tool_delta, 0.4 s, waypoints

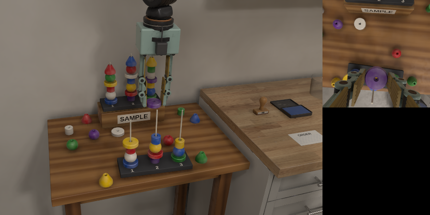R -2 482 959, -2 100 1, 97 2 25, 51. Base. Camera 720, 2 47 88, 100 -5 0

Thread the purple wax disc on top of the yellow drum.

R444583482498498500494
